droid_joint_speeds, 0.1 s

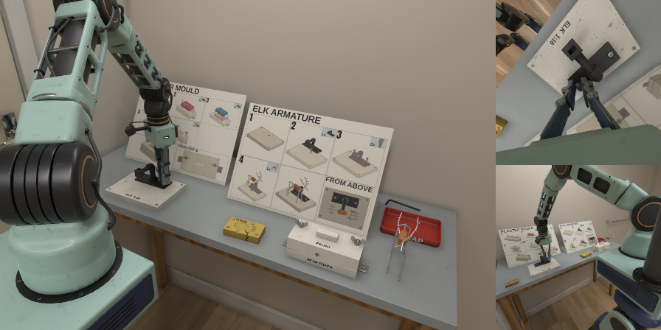R joints -37 54 -12 84 14 44 44, 529 274 49, 0 0 -100, 43 90 -1, 16. Torso joints 417. Camera -207 -438 636, 77 43 -48, 50 -87 2

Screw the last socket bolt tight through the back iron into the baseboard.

[0.29, -0.08, 0.47, 0.10, -0.58, -0.13, -1.69, 0.89, 0.000]
